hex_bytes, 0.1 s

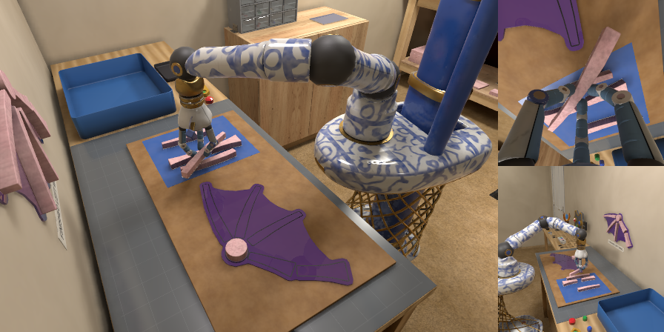R -155 544 715, 0 100 0, -88 0 48, 19, tips 0 -18 147, 15 10 147, -13 10 146. Camera 624, -2 65 76, 100 4 0

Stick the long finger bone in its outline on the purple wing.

94573E8007F97FC624F79800800800800800800800800800
